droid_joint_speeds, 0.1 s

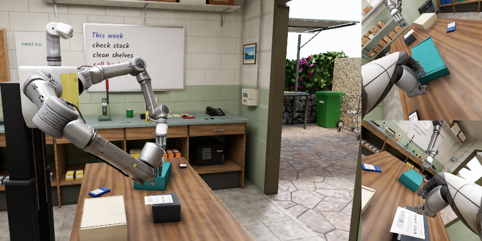R joints 51 69 -86 85 -19 50 66, 547 -253 166, 0 36 -93, -1 93 36, 30, tips 15 27 135, 25 73 135, 7 74 135, -11 74 132. L joints 93 66 -146 103 13 23 47, 523 298 143, -2 4 -100, -9 99 5, 30, tips 15 -28 134, 25 -74 135, 7 -74 135, -12 -75 131. Torso joints 867. Base. Camera 686 -1429 619, -2 98 -17, 100 2 0

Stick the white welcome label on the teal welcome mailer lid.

[-0.10, 0.10, 0.04, -0.28, 0.12, 0.50, -0.26, 0.72, 0.000, 0.000, 0.000, 0.000, 0.000, 0.000, 0.000, 0.000, 0.000, 0.000, 0.000, 0.000, -0.01, -0.01, 0.00, -0.02, 0.00, 0.01, 0.00, 0.71, 0.000, 0.000, 0.000, 0.000, 0.000, 0.000, 0.000, 0.000, 0.000, 0.000, 0.000, 0.000, 0.000, 0.000, 0.000, 0.00]
